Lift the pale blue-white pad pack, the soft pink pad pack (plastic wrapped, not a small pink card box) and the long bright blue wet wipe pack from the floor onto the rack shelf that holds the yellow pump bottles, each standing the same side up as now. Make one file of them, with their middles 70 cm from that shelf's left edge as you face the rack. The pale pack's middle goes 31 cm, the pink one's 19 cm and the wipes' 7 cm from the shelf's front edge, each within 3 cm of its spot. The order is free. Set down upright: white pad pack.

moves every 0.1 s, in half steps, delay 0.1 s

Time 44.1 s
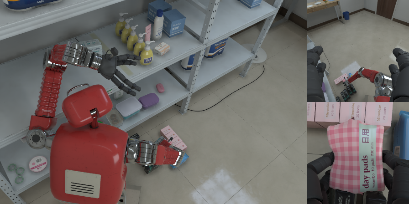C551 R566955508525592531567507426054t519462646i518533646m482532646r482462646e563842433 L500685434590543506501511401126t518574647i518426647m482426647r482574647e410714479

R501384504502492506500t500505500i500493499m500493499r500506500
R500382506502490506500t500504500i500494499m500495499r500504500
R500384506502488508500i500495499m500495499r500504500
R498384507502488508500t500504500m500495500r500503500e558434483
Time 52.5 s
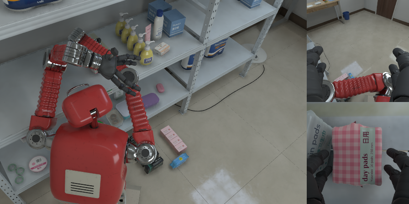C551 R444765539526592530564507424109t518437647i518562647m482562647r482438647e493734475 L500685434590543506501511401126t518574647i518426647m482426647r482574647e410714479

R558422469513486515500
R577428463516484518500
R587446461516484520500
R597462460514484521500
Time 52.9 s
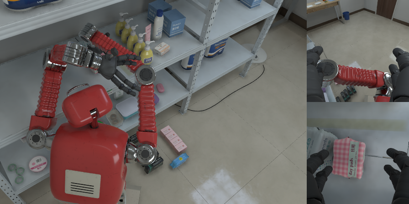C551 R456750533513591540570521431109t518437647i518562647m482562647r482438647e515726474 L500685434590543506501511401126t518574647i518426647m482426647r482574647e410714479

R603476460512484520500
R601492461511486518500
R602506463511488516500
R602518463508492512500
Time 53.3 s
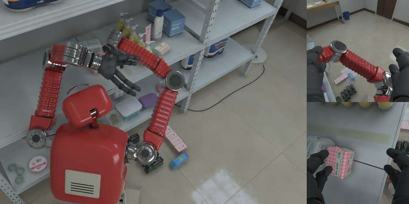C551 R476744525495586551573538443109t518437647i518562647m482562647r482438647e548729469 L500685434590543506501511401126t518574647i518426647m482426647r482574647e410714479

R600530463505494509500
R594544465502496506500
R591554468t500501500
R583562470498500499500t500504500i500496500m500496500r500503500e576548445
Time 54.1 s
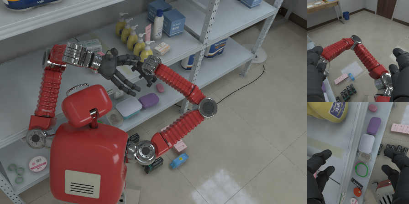C551 R513766512488584553573543447095t518445647i518556647m482555647r482444647e587751448 L500685434590543506501511401126t518574647i518426647m482426647r482574647e410713479

R556586478491508490500t500505500i500495500m500495500r500504500
R554590478491508490500t500505500i500495500m500495500r500505500
R553592481490510488500t500496500e527536463
R547590482490510488500t500499500i500490500m500490500r500510500e522528467
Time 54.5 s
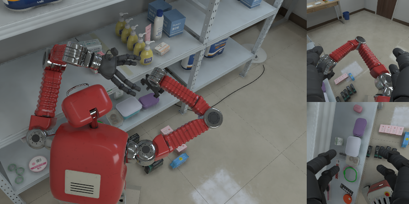C551 R526785507497587549572535441077t518453647i518546647m482546647r482453647e594761439 L500685434590543506501511401126t518574647i518426647m482426647r482574647e410713479

R545590483491508490500i500499500m500499500r500501500
R545592483491508490500t500505500
R543594484493508490500t500505500
R541598484493508490500
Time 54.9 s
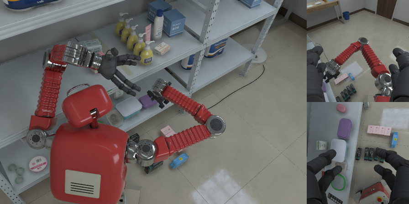C551 R536805504507590543571526434074t518452647i518542647m482542647r482458647e598768432 L500685434590543506501511401126t518574647i518426647m482426647r482574647e410714479

R541598484493508490500
R540594487493506490500
R540594487493506491500e505524482
R540596487494506493500
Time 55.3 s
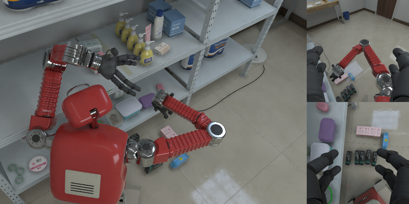C551 R545826501516592537568517429071t518456647i518544647m482543647r482456647e600776428 L500685434590543506501511401126t518574647i518426647m482426647r482574647e410714479

R538596487494506493500
R535598486494506493500
R538600487494506493500
R538598487494506493500
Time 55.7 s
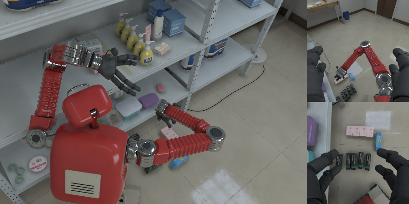C551 R554848498522592531566510425071t518456647i518544647m482543647r482456647e601781425 L500685434590543506501511401126t518574647i518426647m482426647r482574647e410714479

R536596488496506493500e497524503
R536600488496504495500
R536600488496504495500
R536598488496504495500
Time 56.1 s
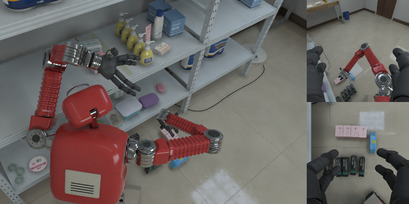C551 R562870495527592527563504423071t518456647i518544647m482543647r482456647e600787425 L500685434590543506501511401126t518574647i518426647m482426647r482574647e410714479

R535596490497502497500
R535598490497502497500e489532512
R536598488499502496500e487532514
R534598488499502496500e485536515
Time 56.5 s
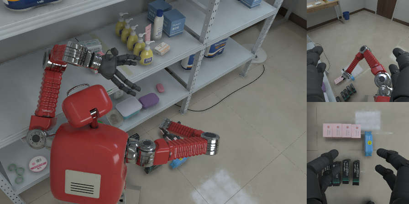C551 R570891493531592523561499421071t518456647i518544647m482543647r482456647e598795426 L500685434590543506501511401126t518574647i518426647m482426647r482574647e410714479

R536598488e483542513
R535596490499500498500e480544516
R535598490499500498500e476546517
R535602490e472552518
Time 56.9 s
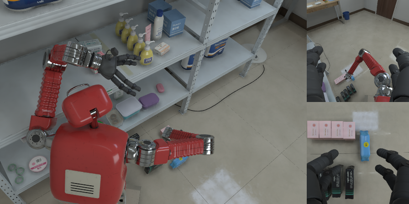C551 R577913491533592522561497420071t518456647i518544647m482543647r482456647e595803430 L500685434590543506501511401126t518574647i518426647m482426647r482574647e410714479

R537600490
R534596488499500498500
R533590491
R529578492
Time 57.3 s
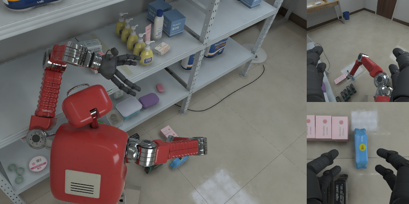C551 R585935489534592521560496420071t518456647i518544647m482543647r482456647e588814433 L500685434590543506501511401126t518574647i518426647m482426647r482574647e410714479

R525564493
R513536496
R504512499
hold
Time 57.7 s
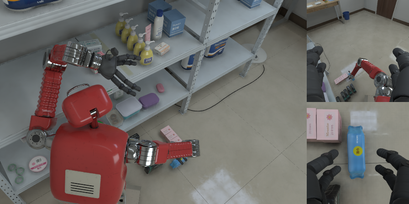C551 R590949487534592521560496420071t518456647i518544647m482543647r482456647e581824435 L500685434590543506501511401126t518574647i518426647m482426647r482574647e410714479

R500496500
R500498500501498502500
R501512502
R502530506502502501500
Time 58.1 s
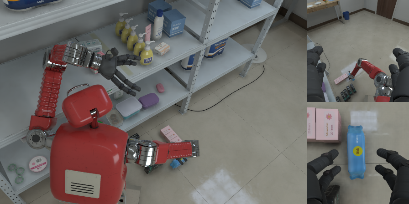C551 R590949487533592521561496421071t518456647i518544647m482543647r482456647e581824435 L500685434590543506501511401126t518574647i518426647m482426647r482574647e410714479

R500548508e454540520
R504560505
R502556506
R502550501
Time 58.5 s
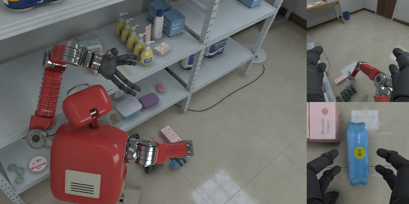C551 R590959489533592522560497420071t518456647i518544647m482543647r482456647e572831438 L500685434590543506501511401126t518574647i518426647m482426647r482574647e410714479

R502536501
R502528499
R501514502
R501504502502500499500
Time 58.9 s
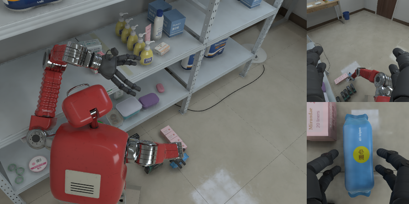C551 R591968489533592522560497420071t518456647i518544647m482543647r482456647e560841440 L500685434590543506501511401126t518574647i518426647m482426647r482574647e410714479

hold
hold
Ri500499500m500499500r500501500
Rt500504500i500496500m500496500r500504500
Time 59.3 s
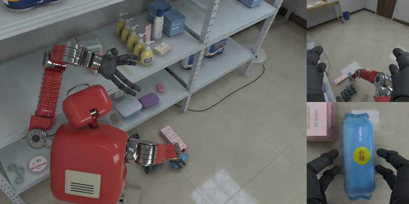C551 R591969489533592522560498420071t518456647i518544647m482543647r482456647e557842440 L500685434590543506501511401126t518574647i518426647m482426647r482574647e410714479

Rt500507500i500492500m500492500r500507500
Rt500510500i500490500m500490500r500510500
Rt500511500i500489500m500489500r500511500
Rt500511500i500489500m500489500r500512500
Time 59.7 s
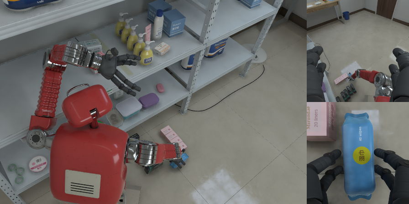C551 R591969489533592522560498420054t518465647i518535647m482535647r482464647e557842440 L500685434590543506501511401126t518574647i518426647m482426647r482574647e410714479

Rt500511500i500488500m500488500r500512500
Rt500506500i500495500m500494500r500506500
Rt500505499i500494499m500494499r500506499
Rt500505498i500494498m500494498r500506498
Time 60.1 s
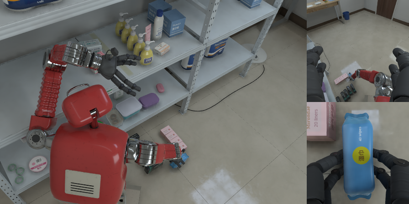C551 R591969489533592522560498420037t518474647i518527647m482527647r482473647e557842440 L500685434590543506501511401126t518574647i518426647m482426647r482574647e410714479

Rt500509498i500489497m500488497r500511497
Rt500511496i500484495m500484495r500516495
Rt500510497i500486496r500514496
R500480500t500509497i500487496m500487496r500512496
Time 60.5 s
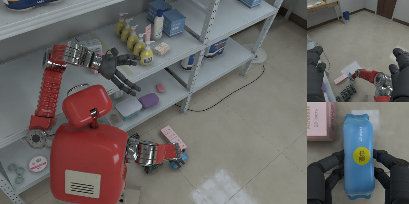C551 R591969489533592522560498420028t518478646i518523646m482523646r482478646e557842440 L500685434590543506501511401126t518574647i518426647m482426647r482574647e410714479

R500458500i500489497
R501434502500498500500t500507498i500490497m500490497r500510497
R494420502499498502500t500506499i500492498m500492498r500508498e586426494
R492406502499496504500t500505499i500493499m500494499r500506499e585418490
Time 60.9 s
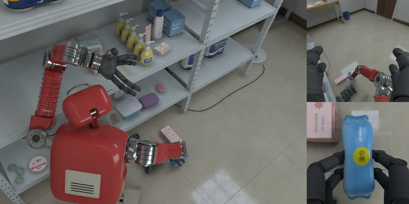C551 R590962489533592522561498420023t518480645i518520645m482520645r482481645e569835439 L500685434590543506501511401126t518574647i518426647m482426647r482574647e410714479

R490392503500494506500t500504499i500494499m500495499r500505499e582412483
R487386504500494506500t500504499i500495499m500495499r500504499e572414475
R483384505500492506500t500503499i500496499m500496499r500503499e563416474
R479384506498490509500t500502499i500497499m500497499r500502500e554420472
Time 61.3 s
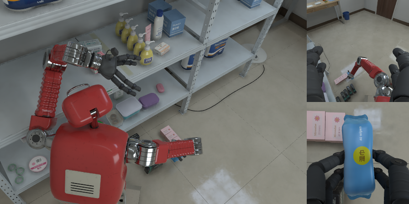C551 R588942490529593523563500423026t518479646i518521646m482521646r482480646e586817435 L500685434590543506501511401126t518574647i518426647m482426647r482574647e410714479

R479386506498490509500i500498499m500498499r500502500e546426470
R477386507498490509500t500502500r500502500e539430468
R476386505499490511500t500504499i500496499m500496499r500504499e533436463
R475388507499490511500t500506498i500493498m500493498r500506498e527440463
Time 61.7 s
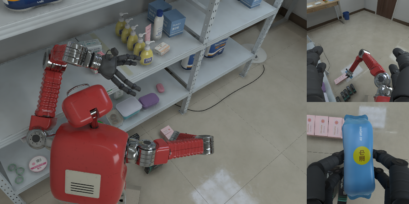C551 R583918491522594525569503427030t518478647i518523647m482524647r482478646e596801428 L500685434590543506501511401126t518574647i518426647m482426647r482574647e410714479

R473386508499490511500t500506498
R471388506497490511500t500505499i500494499r500505499
R470390504496490509500i500494499
R471388506498490509500r500505499
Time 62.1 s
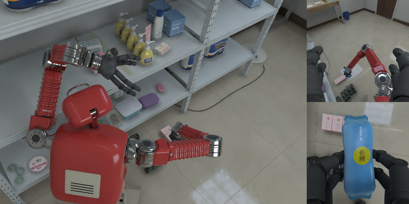C551 R577892493512596525574508433028t518479647i518523646m482523646r482479646e602787418 L500685434590543506501511401126t518574647i518426647m482426647r482574647e410714479

R470388504498492509500t500504499i500495499m500495499r500504499
R468388505498492509500t500503499i500496499m500496499r500503499
R468390503498492509500i500497499
R468390503498494509500t500502499m500497499r500502500
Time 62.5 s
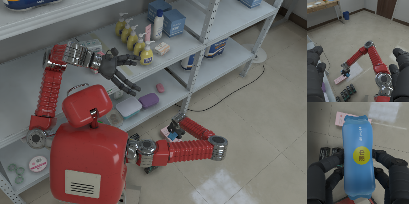C551 R571872494505597524577512437028t518479647i518523647m482523647r482479646e603782413 L500685434590543506501511401126t518574647i518426647m482426647r482574647e410714479

R467388501500494506500i500497499r500502500
R465388502500494506500r500502500e502476493
R465390500500496506500i500496499m500496499r500503499e501472502
R463390500500498506500t500505499i500494499m500494499r500505499
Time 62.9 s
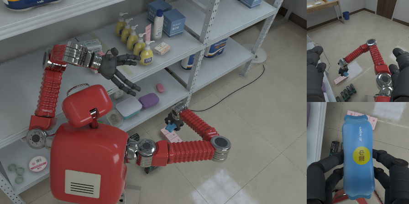C551 R563849494499597524579516441030t518478647i518524647m482524647r482477647e604777409 L500685434590543506501511401126t518574647i518426647m482426647r482574647e410714479

R460390499m500493499
R460390499499500502500i500493499r500506499
R458392499501500502500i500495499m500495499r500504499
R454394501501500502500t500503499r500503499
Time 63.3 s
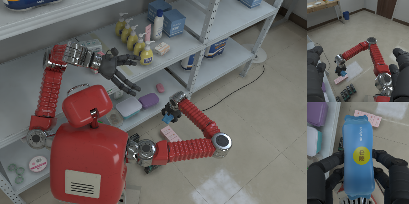C551 R555827494496597524579518442028t518478647i518523647m482523647r482478647e604772412 L500685434590543506501511401126t518574647i518426647m482426647r482574647e410714479

R450394500i500496499m500496499
R446396501500502500500i500497499m500497499r500502499e487460549
R443400504502504499500e481452556
R439402505501506498500t500503499e473448560
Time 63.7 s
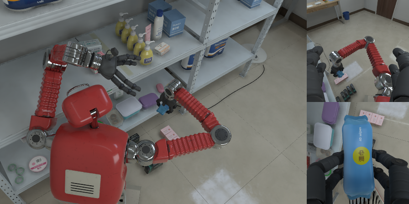C551 R544803495496597525579519441029t518478647i518524647m482524647r482478647e600763423 L500685434590543506501511401126t518574647i518426647m482426647r482574647e410714479

R433404507503506495500r500502500e465442568
R428408510502506493500i500497499e458438572
R424414511500506494500m500497499e450436573
R417418515502508493500t500502499e437432576
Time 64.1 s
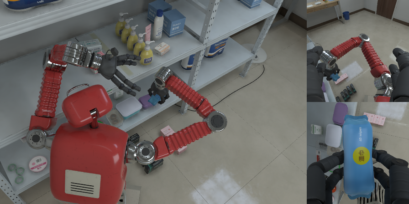C551 R532786496500596527577517438030t518478647i518524647m482524647r482477647e595754434 L500685434590543506501511401126t518574647i518426647m482426647r482574647e410714479

R414426518502510491500e427430573
R407432523502510491500e413428573
R403438524501510489500t500504499i500495499m500495499r500504499
R405446525501510489500t500506499i500493498m500493498r500506498
